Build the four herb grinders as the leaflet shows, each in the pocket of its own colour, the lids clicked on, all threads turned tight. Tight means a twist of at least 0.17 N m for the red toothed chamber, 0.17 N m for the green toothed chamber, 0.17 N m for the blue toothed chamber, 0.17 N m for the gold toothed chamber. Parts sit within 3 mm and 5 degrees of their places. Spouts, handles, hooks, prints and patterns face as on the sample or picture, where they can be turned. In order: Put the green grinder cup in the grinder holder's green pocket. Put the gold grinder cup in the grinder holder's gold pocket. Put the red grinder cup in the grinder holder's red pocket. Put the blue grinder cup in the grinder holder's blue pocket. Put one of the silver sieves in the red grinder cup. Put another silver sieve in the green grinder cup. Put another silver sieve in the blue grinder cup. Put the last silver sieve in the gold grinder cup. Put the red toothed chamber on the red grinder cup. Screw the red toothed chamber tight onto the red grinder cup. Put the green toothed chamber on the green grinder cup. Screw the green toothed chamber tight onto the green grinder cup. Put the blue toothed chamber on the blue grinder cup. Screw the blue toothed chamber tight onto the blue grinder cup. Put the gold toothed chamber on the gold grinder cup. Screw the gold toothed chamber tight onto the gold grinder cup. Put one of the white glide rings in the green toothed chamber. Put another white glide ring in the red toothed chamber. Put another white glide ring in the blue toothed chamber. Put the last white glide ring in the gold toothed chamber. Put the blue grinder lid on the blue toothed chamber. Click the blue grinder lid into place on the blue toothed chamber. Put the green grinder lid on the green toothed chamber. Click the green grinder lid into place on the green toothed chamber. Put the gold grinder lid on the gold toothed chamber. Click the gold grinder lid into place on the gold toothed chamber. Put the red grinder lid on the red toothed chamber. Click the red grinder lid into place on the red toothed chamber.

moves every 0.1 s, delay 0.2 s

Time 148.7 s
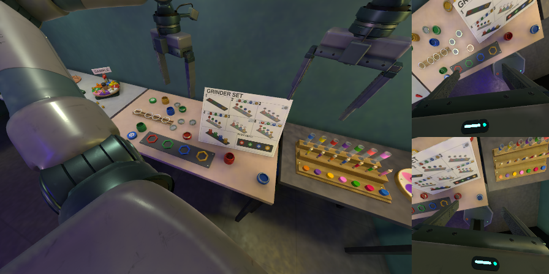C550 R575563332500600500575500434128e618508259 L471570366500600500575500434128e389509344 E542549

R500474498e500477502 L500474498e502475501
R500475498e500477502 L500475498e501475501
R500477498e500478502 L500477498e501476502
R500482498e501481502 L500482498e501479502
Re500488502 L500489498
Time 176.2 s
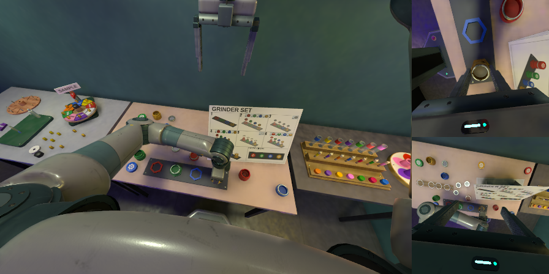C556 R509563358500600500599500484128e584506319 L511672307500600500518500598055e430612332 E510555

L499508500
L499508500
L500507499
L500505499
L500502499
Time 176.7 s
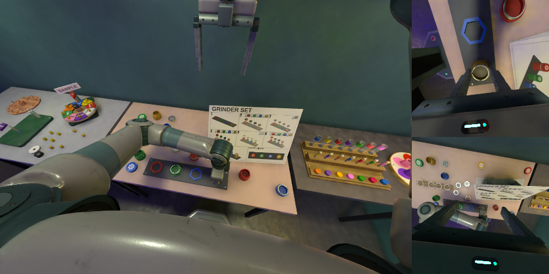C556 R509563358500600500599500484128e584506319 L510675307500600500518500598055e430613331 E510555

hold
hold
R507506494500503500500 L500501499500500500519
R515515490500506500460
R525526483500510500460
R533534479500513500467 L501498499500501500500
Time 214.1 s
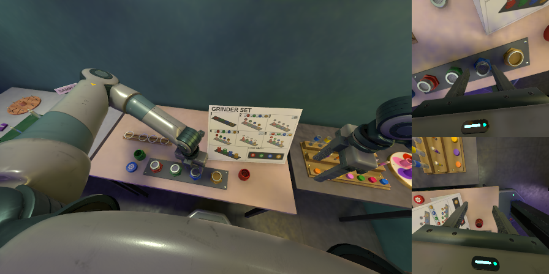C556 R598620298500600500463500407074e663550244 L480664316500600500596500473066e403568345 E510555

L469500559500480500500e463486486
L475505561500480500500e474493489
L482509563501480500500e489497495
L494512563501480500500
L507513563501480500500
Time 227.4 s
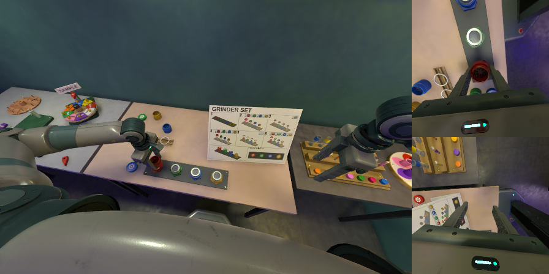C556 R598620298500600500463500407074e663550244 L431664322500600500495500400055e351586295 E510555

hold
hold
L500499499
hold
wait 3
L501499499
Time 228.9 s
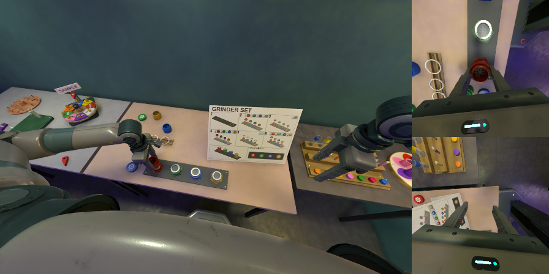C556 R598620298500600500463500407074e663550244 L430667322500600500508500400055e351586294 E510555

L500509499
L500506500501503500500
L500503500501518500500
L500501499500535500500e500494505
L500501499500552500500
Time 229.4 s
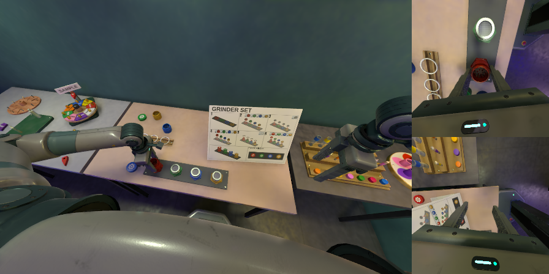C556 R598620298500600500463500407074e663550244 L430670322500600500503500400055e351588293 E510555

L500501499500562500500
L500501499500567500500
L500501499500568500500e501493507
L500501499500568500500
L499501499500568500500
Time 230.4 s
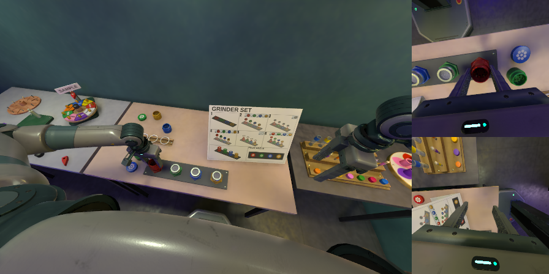C556 R598620298500600500463500407074e663550244 L430670322500600500407500537055e351580299 E510555

L499500499500568500500
L499500499500568500500e502491507
L499500499500568500500
L499500499500568500500
L499500499501568500500
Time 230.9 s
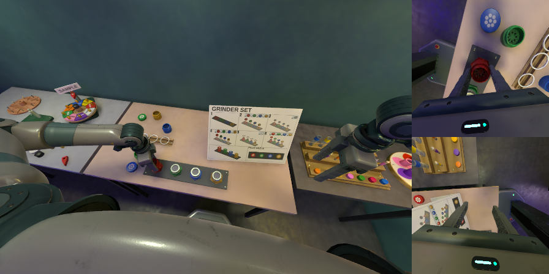C556 R598620298500600500463500407074e663550244 L430670322500600500487500599055e351577301 E510555

L499500499501568500500e502492506
L499500499500568500500
L500500500500568501500
L500501500500568501500
L500500500500568500500
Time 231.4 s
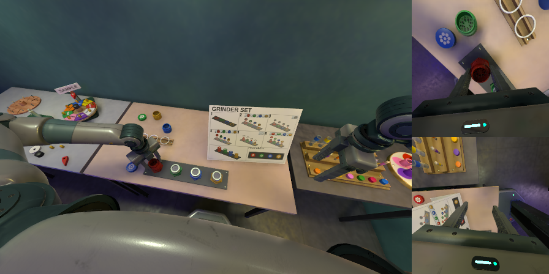C556 R598620298500600500463500407074e663550244 L430670322500600500580500560055e352574303 E510555

L499500499500569500500e503491507
L499500499500571500500
L500500499501572500500
L500500500500570500500
L500500500500564500500e504490509
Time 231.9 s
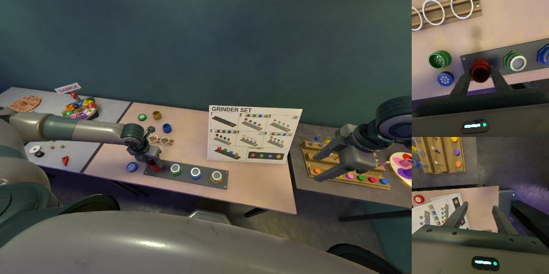C556 R598620298500600500463500407074e663550244 L430670322500600500591500458055e353571305 E510555

L500500500500555500500
L500500499501536500500
hold
hold
hold
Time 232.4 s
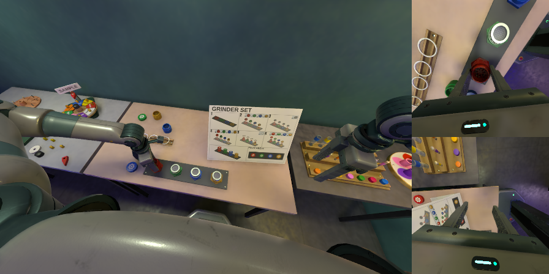C556 R598620298500600500463500407074e663550244 L430670322500600500539500408055e354567308 E510555

L500500499500500500500
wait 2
L500500499500482500510
L500500499500464500509
L500500499500445500500
L500499500500436500500
L499499500500430500500e498507495
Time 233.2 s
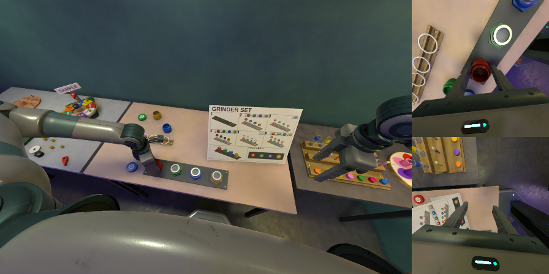C556 R598620298500600500463500407074e663550244 L430670321500600500562500422064e353569307 E510555

L499499500500429500500
L500499499501430500500
L500500499501431500500
L500500499501432500500e497507495
L500499499500432499500
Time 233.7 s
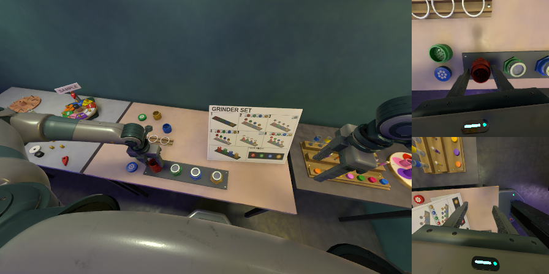C556 R598620298500600500463500407074e663550244 L430670322499600500596500527064e353573304 E510555

L500499499500432499500
L500499499500432500500
L500500499500432500500e500507497
L500499499500432500500
L500499500501432500500
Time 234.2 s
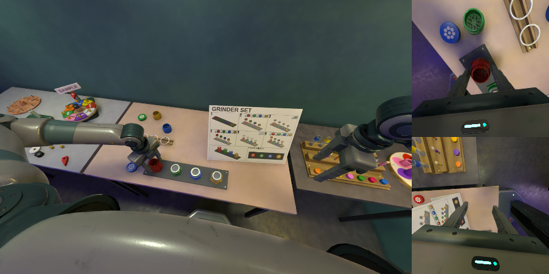C556 R598620298500600500463500407074e663550244 L430670322500600500533500594064e352577301 E510555

L499499499500432500500
L500499499501432500500
L500499499500432500500e499506496
L500500499500432500500
L500500499500432500500
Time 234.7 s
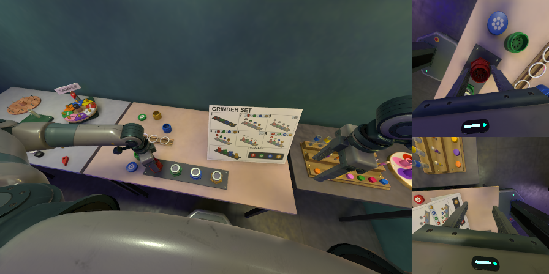C556 R598620298500600500463500407074e663550244 L430670322500600500427500568064e351580299 E510555

L500500499501432500500
L500499499501432500500e500506497
L499499499501432500500
L499499499500432500500
L500499499500432500500
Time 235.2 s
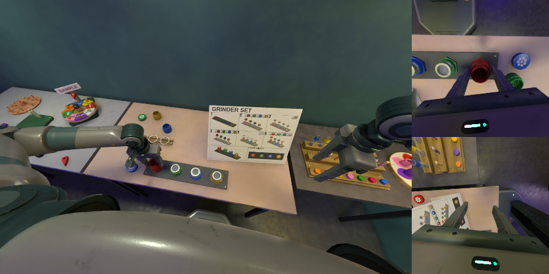C556 R598620298500600500463500407074e663550244 L430670322500600500402500479064e351583297 E510555

L500499499500432500500
L500499499500433500500e500507496
L500500499500438500500
L500500499500446500500
L500499500500465500500
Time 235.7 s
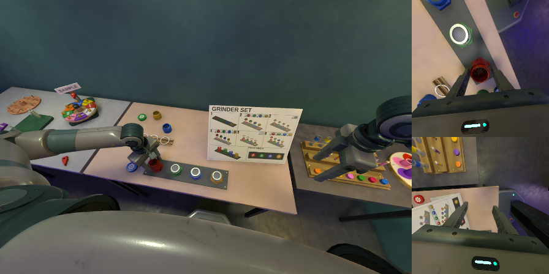C556 R598620298500600500463500407074e663549244 L430670322500600500469500405064e351586294 E510555

L499499499500486500486
L500499500500513500500
L500500499500535500500
L500500499500552500500e500492506
L500500499500562500493
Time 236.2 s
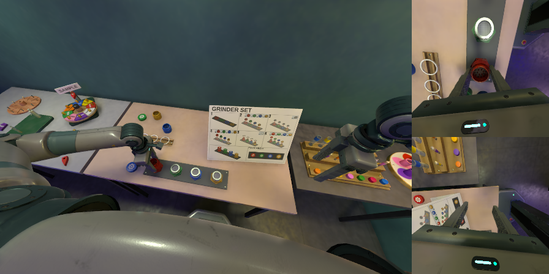C556 R598620298500600500463500407074e663550244 L430670322500600500490500400055e351587294 E510555

L500500499500566500504
L500500499500568500500
L500500499500568500500e500492507
L500500499500568500500
L500500499500568500500
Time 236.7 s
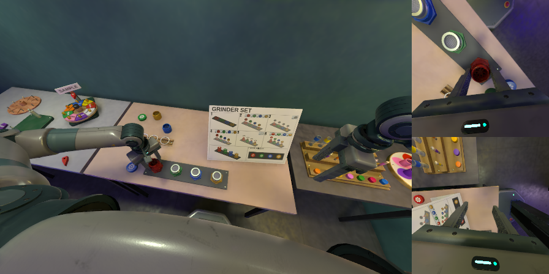C556 R598620298500600500463500407074e663550244 L430670322500600500411500455055e351584296 E510555

L500500499500568500500
L500500499500568500500e501492506
L499500499500568500500
L499500499500568500500
L499500499500568500500
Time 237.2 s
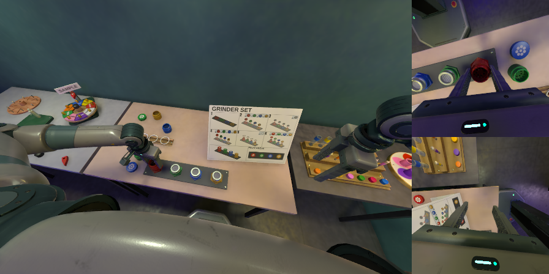C556 R598620298500600500463500407074e663549244 L430670322500600500411500546055e351580299 E510555

L499500499500568500500e502492507
L499501499500568500500
L499501499500568500500
L499501499500568500500
L499501499500568500500e503492507
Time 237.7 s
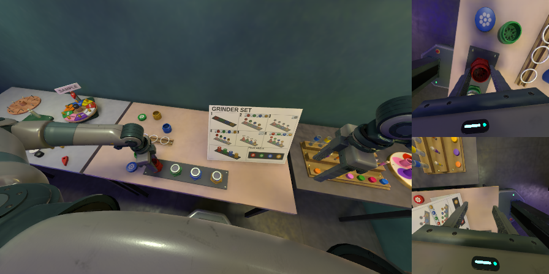C556 R598620298500600500463500407074e663549244 L430670322500600500508500600055e351577301 E510555

L499501499500568500500
L499501500500568500500
L499501500500568500500
L499501500500568500500e503493507
L500501500500569500500
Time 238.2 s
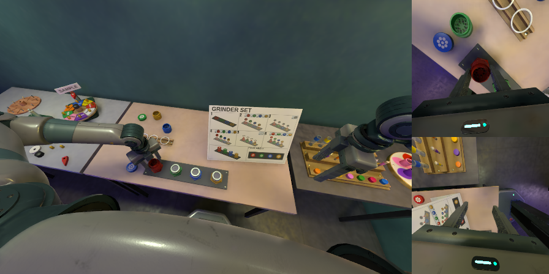C556 R598620298500600500463500407074e663550244 L430670322500600500586500552055e352573303 E510555

L500501500500571500500
L500501500501571500500e504491508
L500501499501570500500
L500501499500565500500
L500501499500555500500
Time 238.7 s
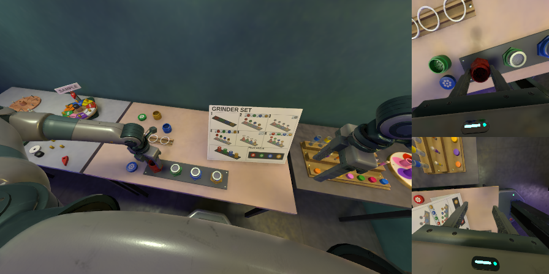C556 R598620298500600500463500407074e663549244 L430670322500600500586500448055e353569306 E510555

L500501500500536500500
hold
hold
hold
hold
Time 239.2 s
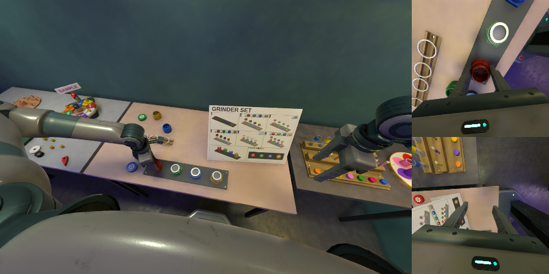C556 R598620298500600500463500407074e663550244 L430670322500600500539500408055e354568308 E510555

L500501499500482500510
L500501499500463500509
L500501499500444500500e499507497
L500499499500435500500
L500499499501431500500
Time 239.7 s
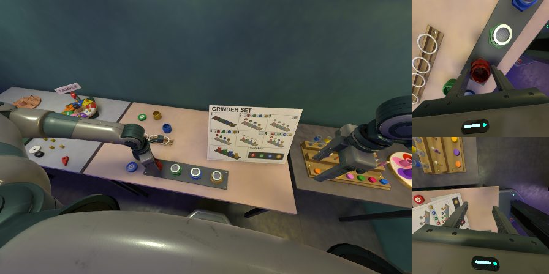C556 R598620298500600500463500407074e663550244 L430671321500600500562500422064e353570306 E510555

L500499499500429500500
L500499499500430500500e498506496
L499499500500431500500
L500499500500432500500
L500500499500432500500
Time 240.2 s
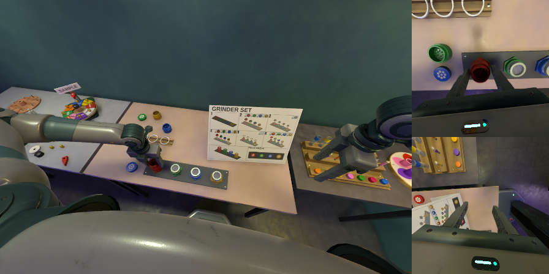C556 R598620298500600500463500407074e663549244 L430670321500600500599500517064e353573304 E510555

L500499499501432500500
L499499499501432500500e499507495
L500499499501432500500
L500499499500432499500
L500500499500432499500
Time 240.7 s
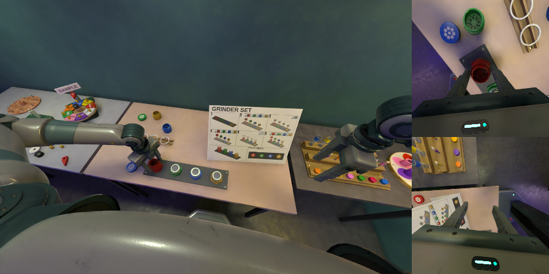C556 R598620298500600500463500407074e663550244 L430670322500600500534500594064e352577302 E510555

L499500499500432500500e499506496
L500500499500432500500
L500499500500432500500
L500499499501432500500
L500499499501432500500e500507496
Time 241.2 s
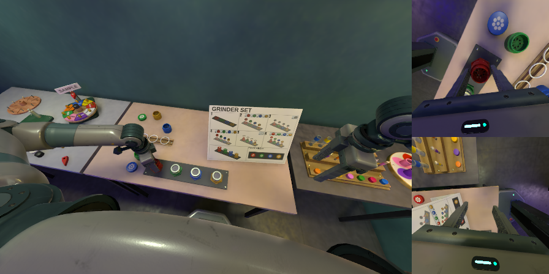C556 R598620298500600500463500407074e663550244 L430671322500600500427500568064e351580299 E510555

L500499499500432500500
L500499499500432500500
L500499499500432500500
L500499499500432500500e500508496
L500499499500432500500
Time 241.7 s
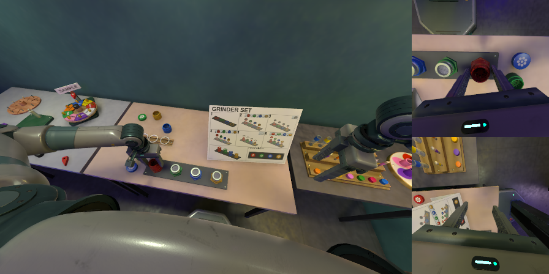C556 R598620298500600500463500407074e663550244 L430670322500600500405500469064e351583296 E510555

L500500499500432500500
L500500499500433500500e501507496
L499500499500437500500
L499499500500446500500
L500499499500465500500
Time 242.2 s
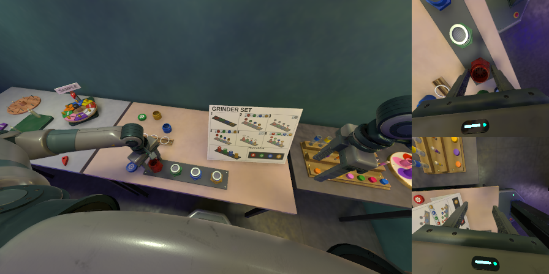C556 R598620298500600500463500407074e663549244 L430670322500600500469500405064e351586294 E510555

L500499499500486500486
L500499499500513500500
L500500499500535500500
L500500499500552500500
L500500499501562500500e501492507
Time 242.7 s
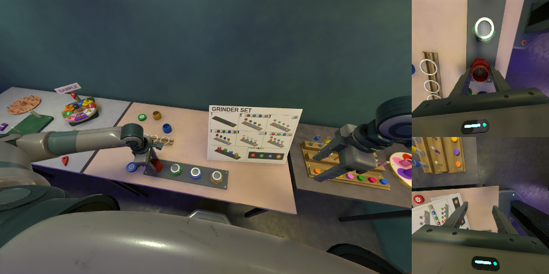C556 R598620298500600500463500407074e663550244 L430670322500600500498500400055e351587294 E510555

L500500499501567500493
L500500499500568500504
L500500499500568500500
L500500499500568500500e501492507
L500500499501568500500
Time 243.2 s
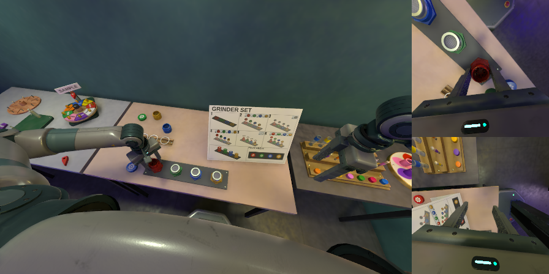C556 R598620298500600500463500407074e663550244 L430670322500600500416500445055e351584296 E510555

L500500499500568500500
L500500499500568500500
L499500499500568500500e501492506
L499500499500568500500
L499501499500568500500
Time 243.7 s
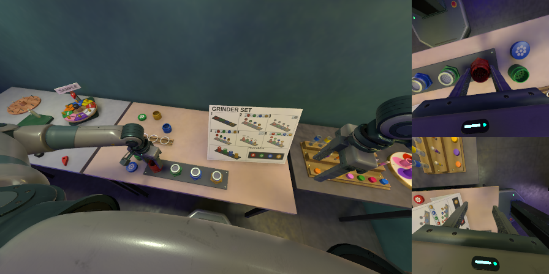C556 R598620298500600500463500407074e663550244 L430670322500600500411500546055e351581299 E510555

L500501499500568500500
L499501499500568500500e502491507
L499501499500568500500
L499501499500568500500
L499501499500568500500
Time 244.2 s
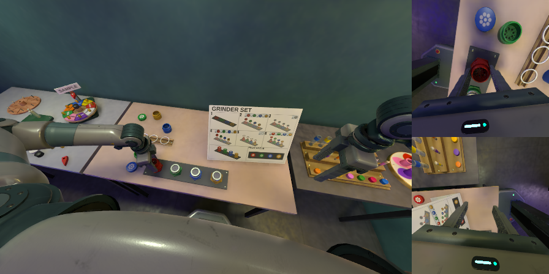C556 R598620298500600500463500407074e663549244 L430670322500600500497500600055e352577301 E510555

L499501499500568500500
L500501499500568500500e502492507
L500501499500568500500
L500501499500568500500
L500501500500569500500
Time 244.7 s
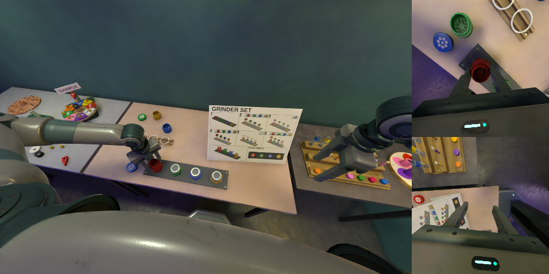C556 R598620298500600500463500407074e663550244 L430671322500600500586500552055e352574304 E510555

L500501500500571500500e503491508
L500501499500572500500
L500501499500571500500
L500501499500564500500
L500501499500555500500e504492508
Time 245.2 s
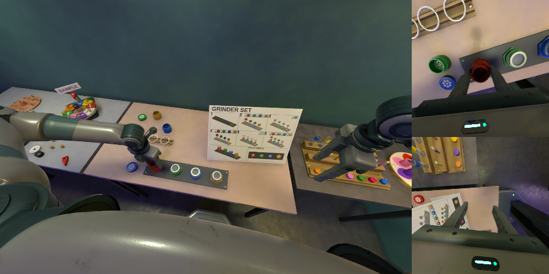C556 R598620298500600500463500407074e663550244 L430671322500600500585500448055e353570306 E510555

L500501499500535500500
L500501499500517500500
hold
hold
hold
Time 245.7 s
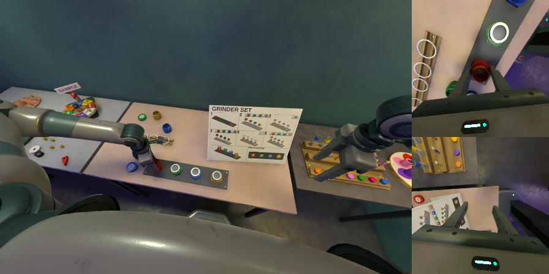C556 R598620298500600500463500407074e663549244 L430670322500600500539500408055e354567308 E510555

L500501499500476500510
L500501499500452500509
L500501500500434500500
L500499500500430500500
L500499500500429500500e498506496
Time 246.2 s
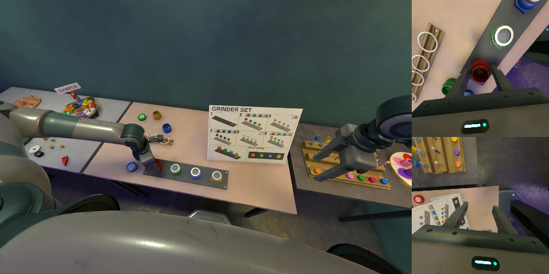C556 R598620298500600500463500407074e663549244 L430671321500600500568500427064e353570306 E510555

L499499499500429500500
L500499499500430500500
L500499499500431500500
L500499499501432500500
L500499499501432500500e499507496
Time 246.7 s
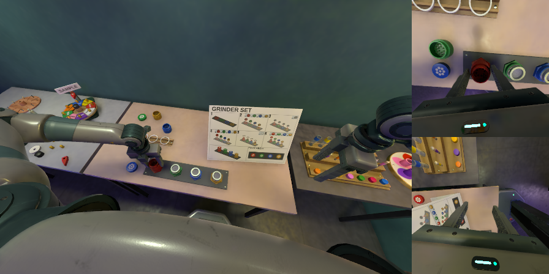C556 R598620298500600500463500407074e663550244 L430671322500600500596500527064e353574304 E510555

L500499499500432500500
L500499499500432499500
L500499499500432499500
L499499499500432500500
L499499499500449500500
